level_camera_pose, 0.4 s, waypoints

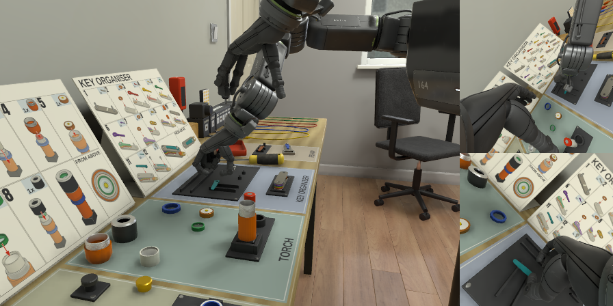R -39 278 790, 0 100 0, -99 0 16, 14, tips 14 21 91, 14 58 92, 6 37 62, -8 34 55, -18 33 49. L 40 65 611, 0 100 0, 80 0 -59, 81, tips 13 10 103, 18 -89 104, 3 -90 105, -11 -90 102, -24 -88 86. Base. Camera 307, 0 27 96, 100 1 0
R490569448500600500401500516014t500500500i500500500m500500500r500500500l500500500 L510516403500600500580500441081t500500500i500500500m500500500r500500500l500500500 B500500500

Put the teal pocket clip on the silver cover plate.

R490573448500600500401500516010t500504499i500497500m499500500l500500499
